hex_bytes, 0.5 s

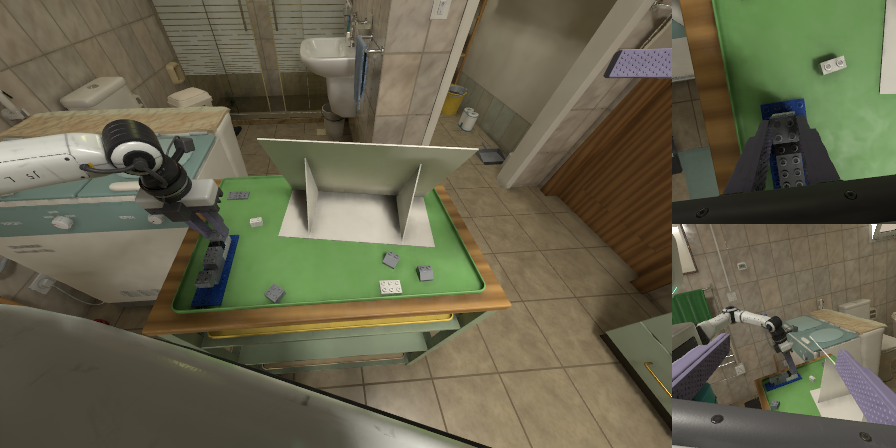R 294 51 223, -97 7 23, 24 34 91, 128. L -295 434 338, -1 99 17, 100 0 6, 31. Base. Head 15 50. Camera 499, 0 77 64, 100 0 0

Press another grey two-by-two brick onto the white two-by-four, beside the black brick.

8008008008008008000007E37FB832800800800FFD800800800800800
